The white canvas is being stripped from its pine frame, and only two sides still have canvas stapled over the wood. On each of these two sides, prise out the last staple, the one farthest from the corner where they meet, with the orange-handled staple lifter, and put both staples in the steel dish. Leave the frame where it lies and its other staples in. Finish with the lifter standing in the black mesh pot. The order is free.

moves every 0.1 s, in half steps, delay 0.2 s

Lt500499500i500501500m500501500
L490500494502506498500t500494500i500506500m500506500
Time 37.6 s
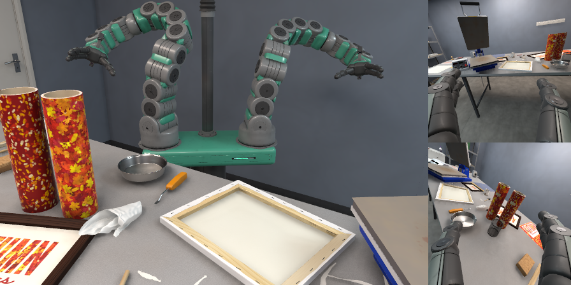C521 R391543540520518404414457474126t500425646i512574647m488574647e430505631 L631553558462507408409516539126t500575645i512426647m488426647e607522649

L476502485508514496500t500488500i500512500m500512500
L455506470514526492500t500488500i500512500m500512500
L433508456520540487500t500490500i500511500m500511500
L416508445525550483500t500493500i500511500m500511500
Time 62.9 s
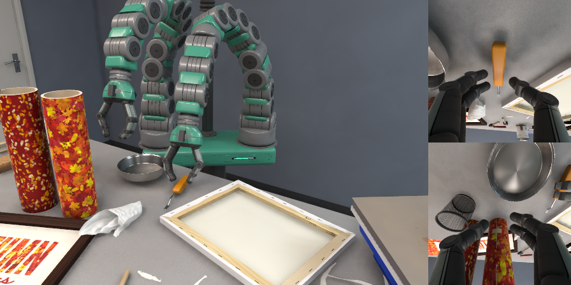C521 R427582473491594467596500473036t500473646i512526647m488526647e459492548 L474609460488593465595500469034t500525646i512473647m488476646e495508536

R571516478 L542468437523492523500
R573518478500500500500 L538474429525492527500
R573518478e552528488 L528486427525492529500
R573520478 L509500424525490529500
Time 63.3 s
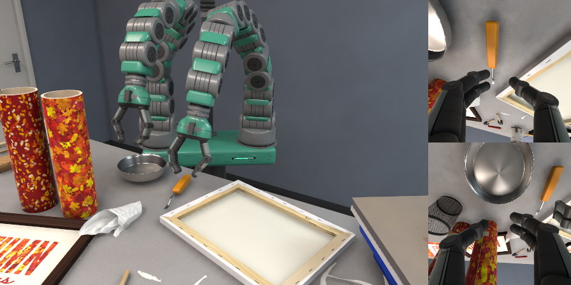C521 R440585469491594467596500473036t500473646i512526647m488526647e467495547 L480600451478595476596515475032t500525646i512476647m488476646e509504522

R571522478 L489512422525490531500
R569528482 L477520423523492531500
R567532484 L472524427519492531500
R563538484500500498500 L474522439515492525500
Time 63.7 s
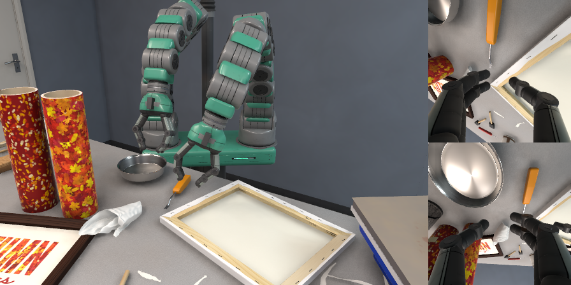C521 R456589464490594467596501473036t500473646i512526647m488526647e478501544 L482599435460591492591539487032t500525646i512476647m488476646e525513498

R557544486 L479518457511494518500
R546540490 L487510478506496512500
R530526493 L494504490
R518514497 L498500498500500502500
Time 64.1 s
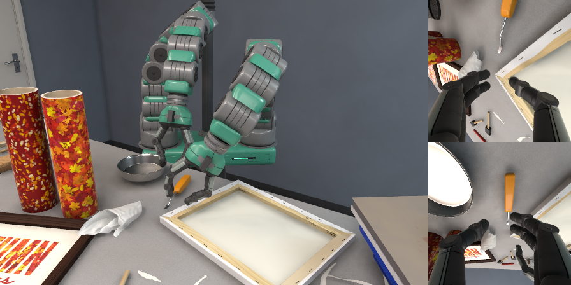C521 R469597461490594467596501472036t500473646i512526647m488526647e486507541 L477603422445583501583555497032t500525646i512476647m488476646e531528480

hold
hold
hold
hold
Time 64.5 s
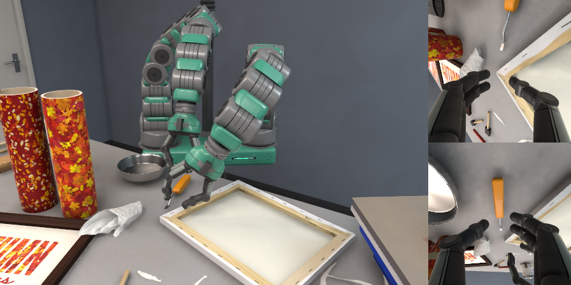C521 R474601460490594467596500473036t500473646i512526647m488526647e489510540 L476603421443582502582557498032t500525646i512476647m488476646e531530479

R500510500
R500522500500502500500
R500536500e510522492
R500544500
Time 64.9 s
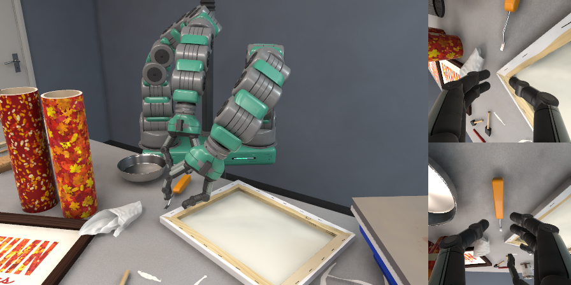C521 R474603460491594467596500473036t500473646i512526647m488526647e489510540 L476603421443582501582557498032t500525646i512476647m488476646e531530479

R498544500
R498538500
R500528502
R502518500
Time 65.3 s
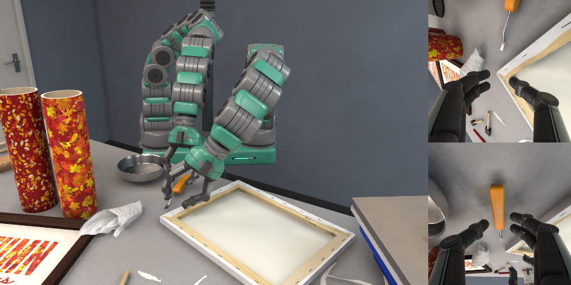C521 R474612460490594467596500472036t500473646i512526647m488526647e490514537 L476603421443582501582557498032t500525646i512476647m488476646e531530479

R502508498
hold
R498502500
Ri500502501
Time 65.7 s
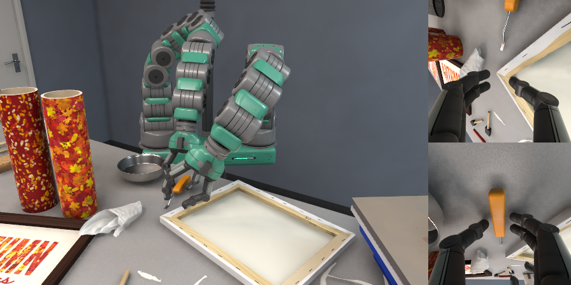C521 R474615460491594467596500472036t500473646i512525646m488526647e490516535 L476603421443582501582557498032t500525646i512476647m488476646e531530479

Rt500504500i500498501m500497500
Rt500506500i500496501m500495500
Rm500495500
Rt500506500i500495500m500495500
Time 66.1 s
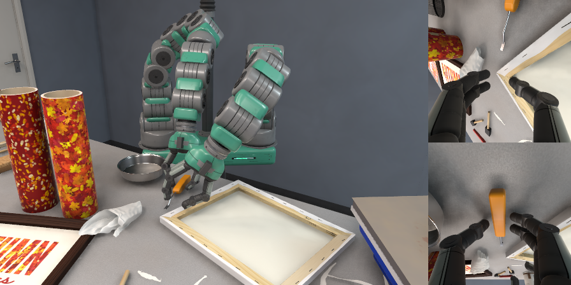C521 R474615460491594467596500472034t500474646i512525646m488525647e490515535 L476603421443582501582557498032t500525646i512476647m488476646e531530479

Rt500506500i500494500m500495500
Rt500506500m500495500
Rt500506500i500495500m500495500
Rt500501500i500495500m500499500
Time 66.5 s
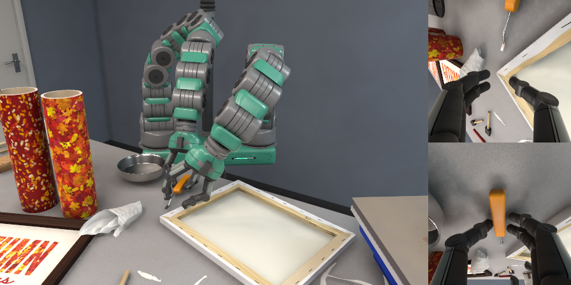C521 R474615460491594467596499472022t500481646i512523647m488519647e490515536 L476603421443582501582557498032t500525646i512476647m488476646e531530479

Ri500495500
Ri500495500
Ri500495500
Rt500507497i500496499m500494498
Rt500518492i500489496m500487495
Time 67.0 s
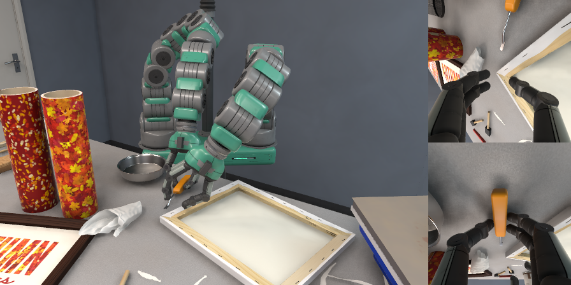C521 R474615460491594467596499472020t500482646i512519647m488518647e490515536 L476603421443582501582557498032t500525646i512476647m488476646e531530479

Rt500527486i500481492m500480491
Rt500527486i500479492m500478491
Ri500479492
Rm500478491
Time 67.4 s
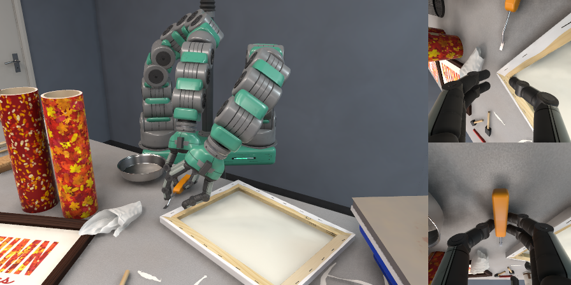C521 R474615460491594467596500472015t500486645i512518646m488517646e490515535 L476603421443582501582557498032t500525646i512476647m488476646e531530479

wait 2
R500492498500498502500
R498482498500494502500
R494468498502488500500t500523489i500481493m500479492
R488460500504480500500t500518492i500485495m500484494
R478462497510470502500t500519491i500484494m500483493
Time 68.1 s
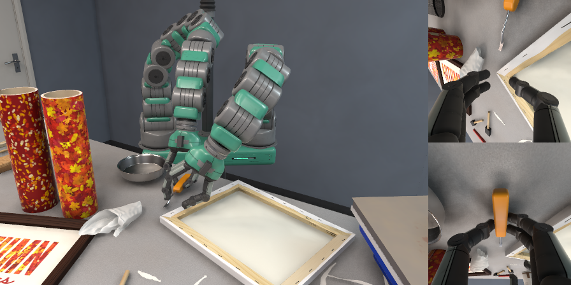C521 R474613460491594467596500474015t500486645i512518646m488517646e490515536 L476603421443582501582557498032t500525646i512476647m488476646e531530479

R466472495516464503500t500522489i500482493m500481492
R460478489518460503500t500524488i500480492m500479491
R458480485518456503500t500525487i500479491m500478490e438478448
R459480481520454503500
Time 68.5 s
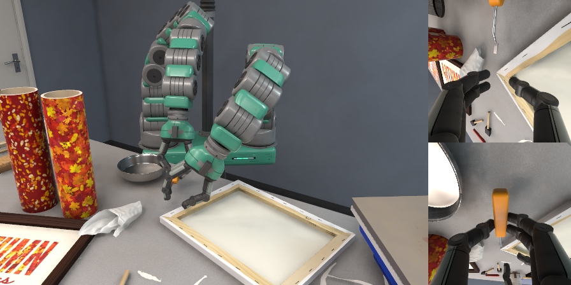C521 R469606459496596473600502494015t500485645i512518646m488517647e480507533 L476603421443582501582557498032t500525646i512476647m488476646e531530479

R459482475520456503500
R463482469518456503500
R463484469518456503500
R467484463518456505500
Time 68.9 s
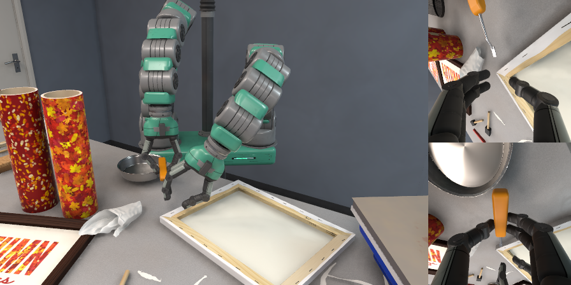C521 R461601455501599486596503527015t500486645i512518646m488517646e467502521 L476603421443582501582557498032t500525646i512476647m488476646e531530479

R473492463518458505500
R483496465514464504500
R491502466510470506500
R497502472506478506500
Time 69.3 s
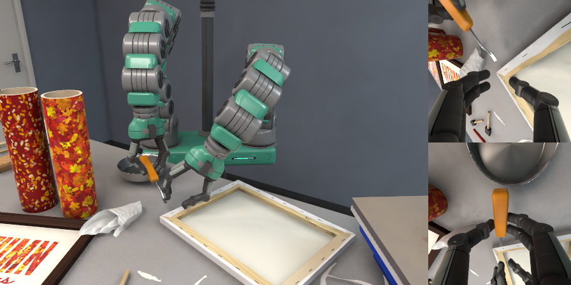C521 R453598448500600500582500557015t500486645i512518646m488517646e457504506 L476603421443582501582557498032t500525646i512476647m488476646e531530479

R499504484506486504500
R500502492
R500500496500498500500
Rt500523489i500481492m500480492
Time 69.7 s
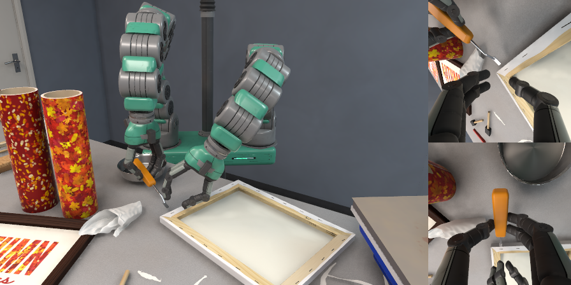C521 R452599443496600507571498570015t500486645i512518646m488517646e455508498 L476603421443582501582557498032t500525646i512476647m488476646e531530479

Rt500518492i500485494m500484494
R502498500 L498500502
R504498496500500502500 L490502504
R508498492502500504500t500518492 L482504503
R512498488506500506500 L474506507
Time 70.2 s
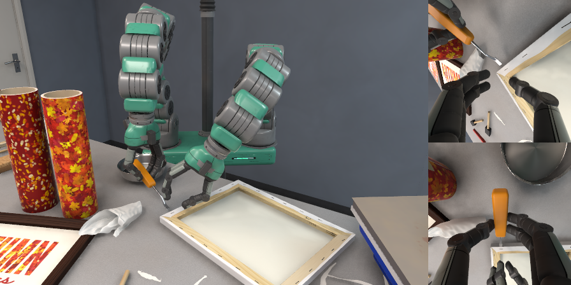C521 R452599442496600507570498571015t500485645i512518646m488517646e455508497 L476603421443582501582557498032t500525646i512476647m488476646e531530479

R516500487508500506500 L468508509
R514502486506500504500 L470510507
R510504490504502504500 L478514505
R506504494502502502500 L488514504
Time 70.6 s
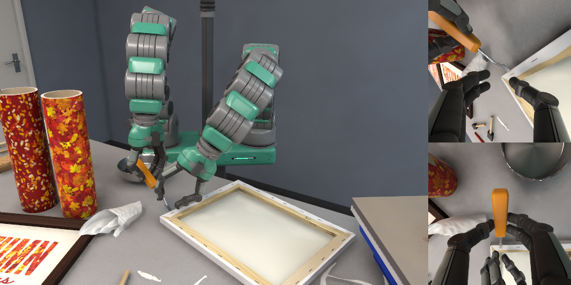C521 R455598440492599510570499571015t500485645i512518646m488517646e457510494 L471605422443582501582557498032t500525646i512476647m488476646e528530480

R506502494 L496512502
L498508500
Rt500520491i500483493m500482493 L498508502t500501500
Rt500523489i500481492m500480492 L498508502
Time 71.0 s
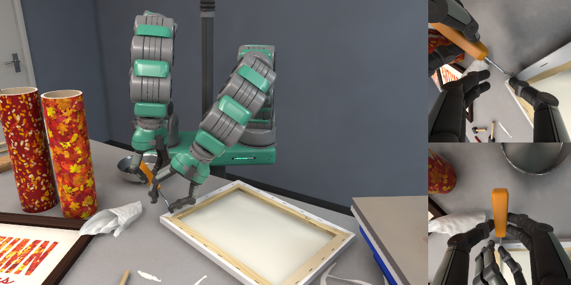C521 R456599439490599512571499571015t500485645i512518646m488517646e457513491 L468607423443582501582557498031t500524645i512476647m488476646e526531480

Rt500525487i500479491m500478490 Lt500503501
hold
Lt500504502
Lt500505502
hold
L498508502t500505502
R502504500496500496500 Lt500506502
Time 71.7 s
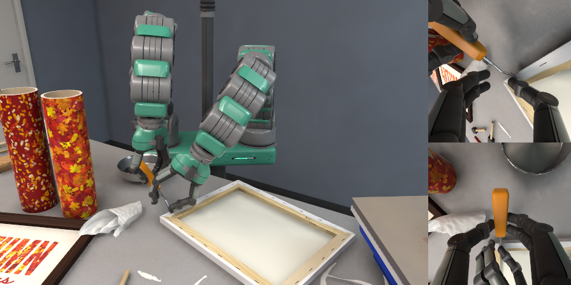C521 R456599439490599512571499571015t500485645i512518646m488517646e457513491 L468608423443582501582557498030t500523645i512476647m488476646e525532480

R500506502494500494500
R496510504490500492500 Lt500507502
R494516506488500488500 Lt500508502
R496516508486498486500
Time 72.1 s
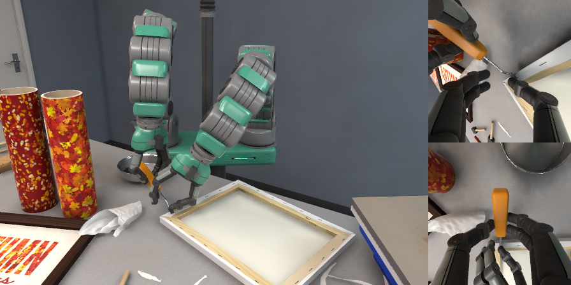C521 R456599439492599510571499571015t500485645i512518646m488517646e457512492 L468608423443582501582557498030t500523645i512476647m488476646e526532480

R494516508484500487500 Lt500508502
R496514506484500487500
R496518508486500488500 Lt500508502
R494518506486500486500
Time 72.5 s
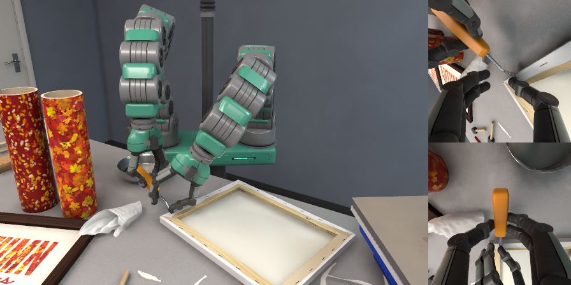C521 R455603440501600500571499571015t500486645i512518646m488517646e454508499 L468608423443582501582557498031t500524645i512476647m488476646e526532480

R494516506486500488500e479496521 Lt500508502
R496514506486500488500
R496516504486500488500
R498514506490500490500
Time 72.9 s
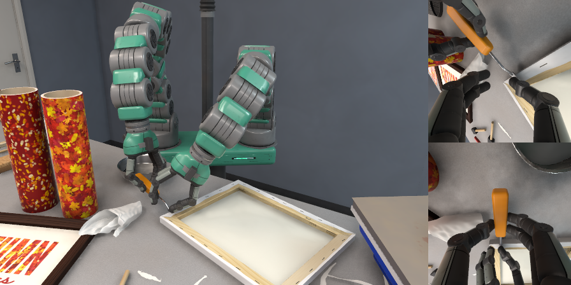C521 R454606441511599490570499571015t500485645i512518646m488517646e450506503 L468608423443582501582557498032t500525645i512476647m488476646e525532480

R498512504492500494500
hold
Rt500519492i500483493m500482493 Lt500507502
hold
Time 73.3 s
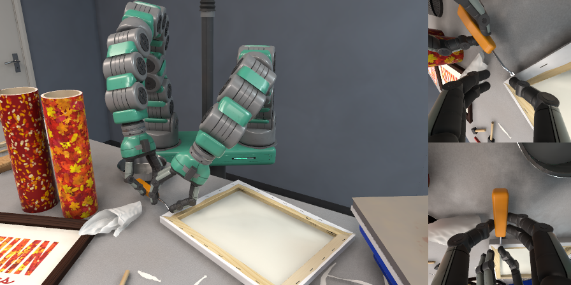C521 R453609442519597482570500571015t500485645i512518646m488517646e444506507 L468608423443582501582557498032t500525645i512476647m488476646e525532480

Rt500517493i500485494m500484494
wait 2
L500500500
R498500502 L504492500500498500500
R496500504 L510486500500492494500
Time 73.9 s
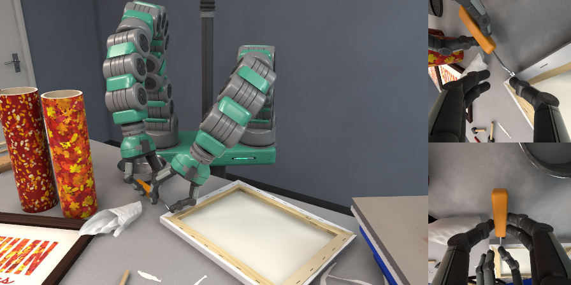C521 R453609442519596481570500571016t500485645i512518646m488517646e444506507 L468608423443582501582557498033t500526646i512476647m488476646e525532480

R492496508 L518484499502484488500t500503500
R488488514502500500500 L522486495505474482500t500497499
R483476517506500504500 L528490493507468478500t500494498
R483460517510500508500 L528494495507466478500
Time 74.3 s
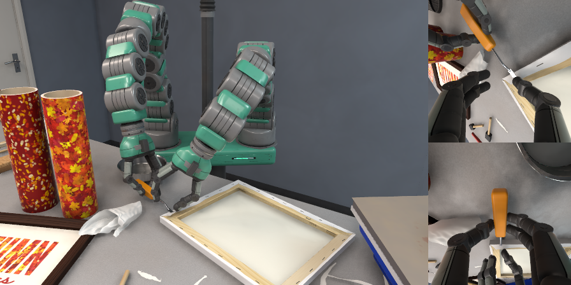C521 R452609443519596481570500571016t500485645i512518646m488517646e444505507 L470605423447584499584553504039t500532647i512476647m488476646e525528482

R485446516512500512500 L528494495505466476500t500496499
R486438514514500512500t500519491i500484493m500483493 L528494493505466476500
R486440514516500513500t500522490i500482492m500481492 L524492493505468476500
R488452512512500510500t500524488i500480491m500479491 L520494495505474482500
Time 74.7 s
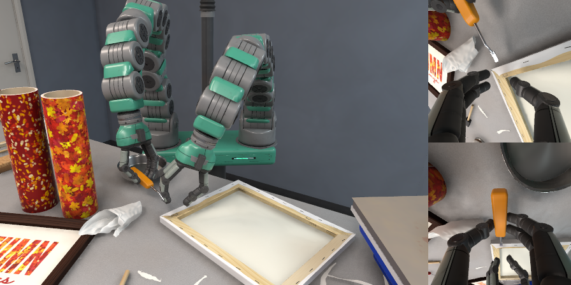C521 R449601447513598487570500571016t500485645i512518646m488517646e446501510 L477604421462592491588538527033t500526645i512476647m488476646e521524486

R492464508508500508500t500525487i500479491m500478491 L516496497502482486500
R496482504506500504500 L510500500502490492500
hold
hold
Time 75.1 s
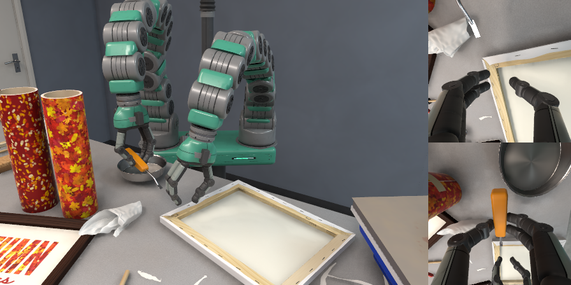C521 R446591450506600496570499571015t500485645i512517646m488517646e449498511 L482602420478597488585525545032t500525645i512476647m488476646e517523487

hold
Lt500502501i500498500m500497501
Lt500514504i500486503m500485504
Lt500532505i500468504m500472504
Lt500539501i500461501m500458500
